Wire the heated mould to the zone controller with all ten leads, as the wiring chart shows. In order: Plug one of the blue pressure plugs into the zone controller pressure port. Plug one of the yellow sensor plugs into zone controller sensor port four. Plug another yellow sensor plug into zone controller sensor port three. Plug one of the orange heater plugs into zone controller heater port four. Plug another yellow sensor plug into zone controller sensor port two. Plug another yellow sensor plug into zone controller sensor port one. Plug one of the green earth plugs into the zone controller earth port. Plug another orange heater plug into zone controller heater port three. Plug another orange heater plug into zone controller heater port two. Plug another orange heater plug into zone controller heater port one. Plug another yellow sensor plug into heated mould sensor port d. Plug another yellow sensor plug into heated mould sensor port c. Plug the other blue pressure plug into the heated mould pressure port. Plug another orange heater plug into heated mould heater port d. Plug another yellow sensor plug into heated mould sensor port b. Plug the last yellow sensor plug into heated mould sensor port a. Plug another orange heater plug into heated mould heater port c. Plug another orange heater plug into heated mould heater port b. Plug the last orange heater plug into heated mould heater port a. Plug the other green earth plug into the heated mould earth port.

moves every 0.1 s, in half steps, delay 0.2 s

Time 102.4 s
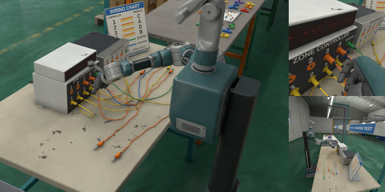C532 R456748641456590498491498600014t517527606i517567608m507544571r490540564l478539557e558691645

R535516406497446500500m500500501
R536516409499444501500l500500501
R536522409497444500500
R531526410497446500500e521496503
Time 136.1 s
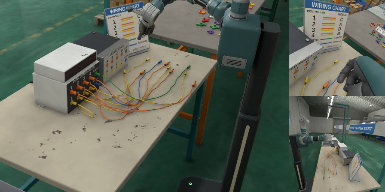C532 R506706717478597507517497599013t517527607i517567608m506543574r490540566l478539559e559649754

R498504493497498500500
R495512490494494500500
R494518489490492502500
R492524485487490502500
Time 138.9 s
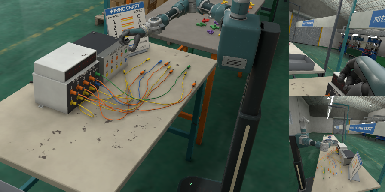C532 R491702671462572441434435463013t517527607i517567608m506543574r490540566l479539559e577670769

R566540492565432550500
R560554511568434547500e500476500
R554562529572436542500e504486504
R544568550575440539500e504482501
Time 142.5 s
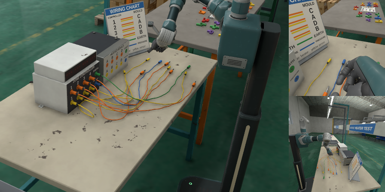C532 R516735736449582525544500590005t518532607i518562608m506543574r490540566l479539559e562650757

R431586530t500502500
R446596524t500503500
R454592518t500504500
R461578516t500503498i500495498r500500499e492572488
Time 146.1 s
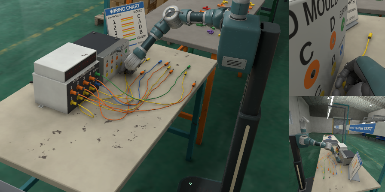C532 R482777751448582525544500590000t518537606i519556608m506543573r490540566l478539560e551685742

R517508493m500501503
R525506487
R532504483m500501503
R537504479m500500503l500499500
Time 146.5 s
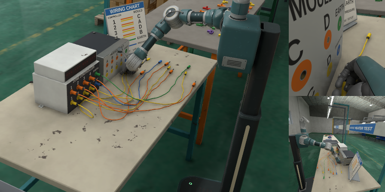C532 R485777751449582525543499590000t518537607i518557608m506544574r490540566l479540559e552685744

R537504477r500501500
R536504478
R534504480m500501502l501500500
R529504483t499500500
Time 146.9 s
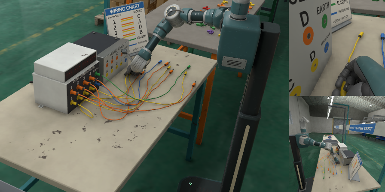C532 R491777747449582525543499590000t518537607i518557608m506543574r490541566l479539560e553684746

R520502486
R511490491r500500499
R505476494i500499500
R518456489r500499500
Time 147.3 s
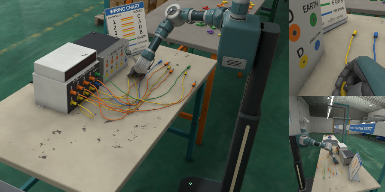C532 R495777745449582525543499590000t517537607i518557608m506544575r490541566l479539560e554683747

R536446481m500500499
R530462484
R512486492
R501498499m500500499
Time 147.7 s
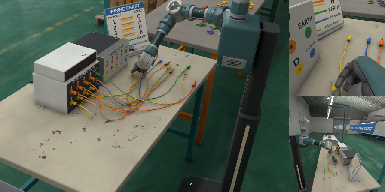C532 R500768743449582525543500590000t517537607i518557608m506544575r490540566l479539560e556677751

hold
hold
hold
R503484497t500495500i499506500e502484504
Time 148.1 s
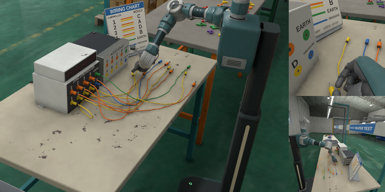C532 R500768743449582525544499590000t517537607i518556608m506544574r490540566l479539560e556677751

R504468504500502500500t500489500i499511500e506472511
R517456529499516499500t499485500i498515499
R533456556497532497500
R543470578496542496500t500494500
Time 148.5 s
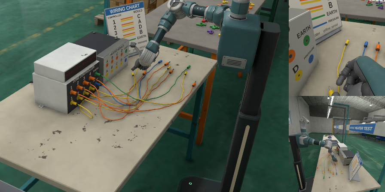C532 R502763745450583527548500588013t517527607i517567608m506544574r490540566l479539560e557673753

R549492589494546495500
R549502592494548495500
R552504592494548495500
R551506590494548495500
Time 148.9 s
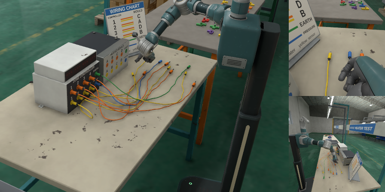C532 R512760765464585537574502567022t517522607i517572607m506544574r490540566l479539560e566671762

R549512589495546493500
R534526579495538493500
R519538563496530496500
R508538536499516499500
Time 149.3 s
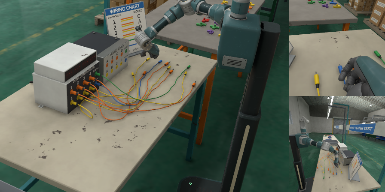C532 R522763784481589542592501540022t517522607i517572607m506544574r490540566l479539560e572674766

R501526517
R499512504
R503502500
hold
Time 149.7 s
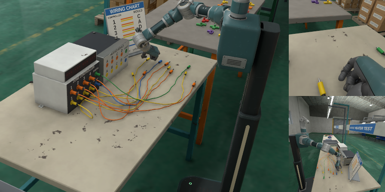C532 R523769790485589543594500533022t517522607i517572607m506544574r490540566l479539560e571679764

hold
R499510513500502500500
R496524526
R496534531500502500500
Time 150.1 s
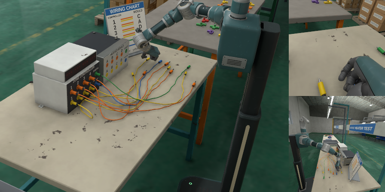C532 R523770791485589543595500533022t517522607i517572607m506544574r490540566l479539560e571679764

R498536530
R498530520
R499522507
R503510500
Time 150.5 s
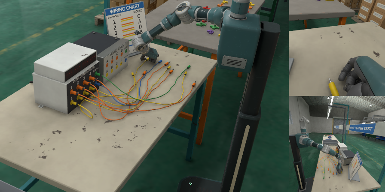C532 R522778798485589543595500532022t517522606i517572607m506544574r490540566l479539560e568685761

Rt499499501i500500501
R503508500
hold
Rt499502501i500498501
R503504500t500504501i500496501
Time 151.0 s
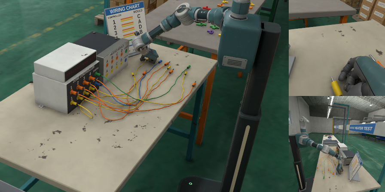C532 R522778798485589543595501532021t517522605i517572607m506544574r490540566l479539560e568686760

R503500500
Rt500504501i500496501
R504500498501502499500i501496501
Ri501495500
R504500496t500502500i501495500
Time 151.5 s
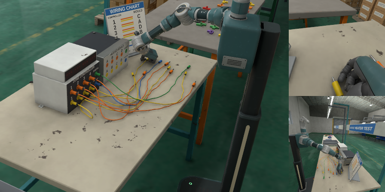C532 R521778798485589543595501532015t518526606i517567608m506544574r490540566l479539560e568686760

Rt499503500i500495500
Rt499504500i500495500
Rt499504500i500495500
Rt500504500i501495500
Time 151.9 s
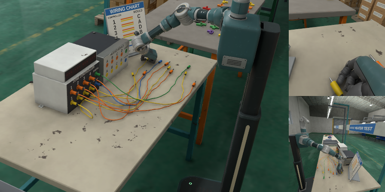C532 R522778798486589543595500531009t518528606i518561608m506544574r490540566l479539560e568686760

Rt500499500i500499500
Rt500504498i501495497m500500499r500500498l500500499
Rt501510495i502491494m500500497r500500497l500500497
Rt501515493i503487492r500500497
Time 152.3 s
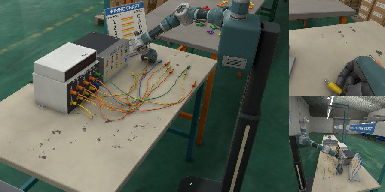C532 R522778798486589543595500531006t518530606i518558608m506544574r490540566l479539560e568686760

Rt500508497i501493496m500500497r500500497l501500497
R503494497t500504499i501494498m500500497r500500497l501501497
R503480497t501504499m500500497r500500497
R498460493500496500500m500500497r500500497l500500498
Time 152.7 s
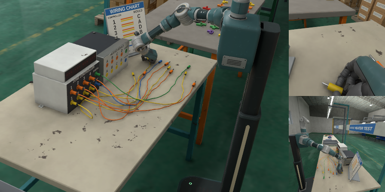C532 R522778798486589543595500531001t517534605i519557607m506544571r490540562l479539556e568686760

R488434471497482500500m500500497r500500497l500500498e513446522
R478420443496466502500
R467436414495458503500t501505498i502492496m500500497r500501498l500501498
R457464395493456502500t501507497i502491495m500500497
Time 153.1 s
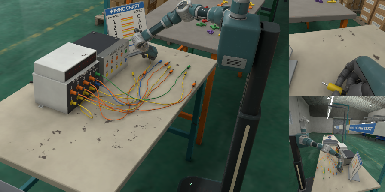C532 R520768794482590541592501540001t518534606i518557608m507544567r491540559l479540553e571675765

R451482387494454500500t501505497l500501499
R449488385494452500500t501507497m500501498r499501499l500501499
R452490385493452502500t501504498i500493496
R452494391493454502500r499501499l500501499e467490474
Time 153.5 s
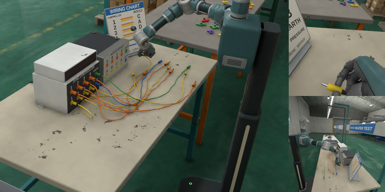C532 R510761772469591529573504568001t518534606i519556608m507544564r491541557l479541552e568671763

R447512415493460502500r500502499
R446530447496468502500
R460534478497482500500t502505498i502493496
R477524496t501509496i502490495
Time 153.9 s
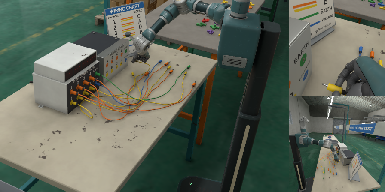C532 R498762751462591513548507587001t517534606i518556608m507545563r490542556l478542551e560671756

R492512501t501508496
Rt501506497i501492496
Rt501507497
hold
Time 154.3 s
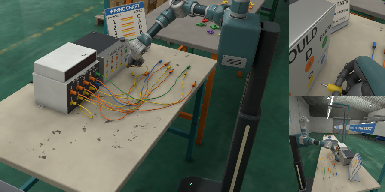C532 R493767750461592511544508590001t517534606i519556608m507545563r490543556l478542550e558674754

R500498500500500503500
R496498502502500507500
R490500502505500510500
R487500502506498511500
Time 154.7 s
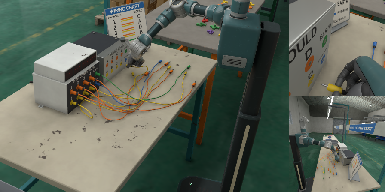C532 R493766750460591511543509590001t517534606i519556608m507545563r490543556l478542550e559674755

R486500504505498512500
R489498504503500508500
R492498503502500504500
R490498502
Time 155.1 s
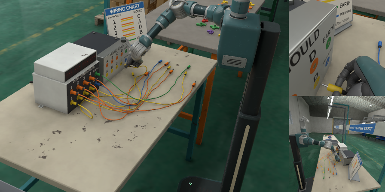C532 R490767751453587513542509590001t517534606i519556608m507545563r490543556l478542550e558675754

R493500502
R497498500
hold
R500498497
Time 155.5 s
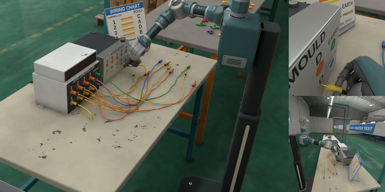C532 R488767752452587514542509590001t517534606i519556608m507545563r490543556l478542550e558675753

hold
Rt502508496i502490495
R497498500t502511494i502488493
R493498499
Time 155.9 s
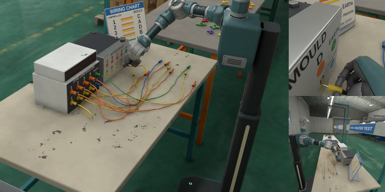C532 R487767752452587514542509590001t517534606i519556608m507545563r490543556l478542550e558675753

R490498496t502512494i501486492
R488496495t503515492i498484489
R487496494t504517491i500481487
R487498497t505519489i504479485
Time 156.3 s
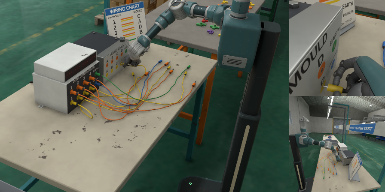C532 R487767753452587514542509590001t515535605i521557609m507545563r490543556l478542550e557675753

R488498495t505521487i505477483
R487498497t505523485i506476481
R484498497
R481496497
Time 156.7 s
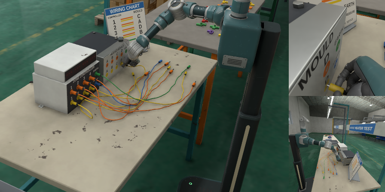C532 R485767752452587514542509590000t516536605i518557609m507545563r490543556l478542550e556676752

R474496499
R470498500
hold
R480498498
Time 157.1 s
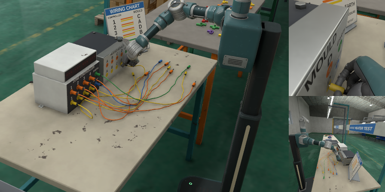C532 R484767753453587514543509590000t515537604i518557609m507545563r490543556l478542550e555677750

R489498501
R496498504
R497498503
R496498502
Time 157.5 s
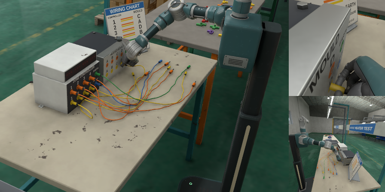C532 R484766753452587514542509590000t515537604i518557609m507545563r490543556l478542550e556676751

hold
hold
R499498499t505520488i505477483m500500501r500500501l500500501
R503498497t504510495i503489492m500499505r500498503
Rt503497501i500503498m500498508r500498506l501498505
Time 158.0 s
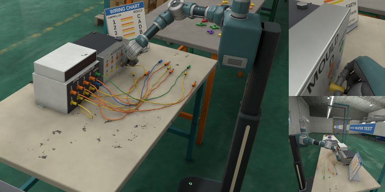C532 R484766753452587514542509590000t515536605i518557609m507545563r490543556l478542551e556676752

R503496497t501492502i498508499m500500506l501497508
R505482497t500491503i495509499m500500506
R514470491501502499500t500493502i497507500m500500505r500500502
R522458482501516499500t500498500i499502500r500500502
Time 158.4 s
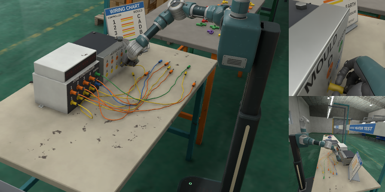C532 R485766753452587514542509590009t517530607i519564608m507544571r490541562l479539558e557675752

R528456471503532497500r500500502l500500501
R532474461502542494500t500501499i500499500r500500502
R533494454502546494500i500499500r500500502e471512463
R534506453502548494500e468520458
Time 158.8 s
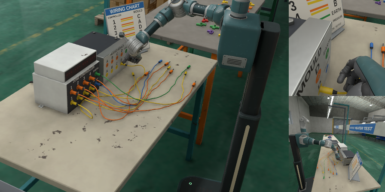C532 R490758748458587524559507580012t517527607i518566608m507543574r490541564l478539560e555673751

R534506453502548494500
R534510455502548491500
R532516461502546494500
R520530478502540494500
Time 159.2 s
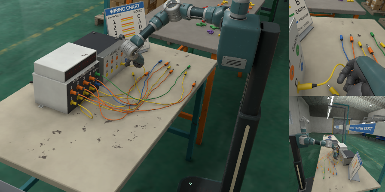C532 R498760739473589537584503554012t517528606i517566608m507543574r490541566l478539560e549677742

R508540497501530496500
R502538507501516499500
R499526507
R500512503500500500500
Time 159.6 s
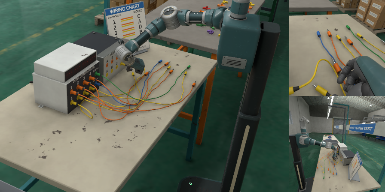C532 R501767737485589543594500534012t517528606i517566608m507543574r490541566l478539560e547685736

R500502500
hold
hold
R501512511
R501526523
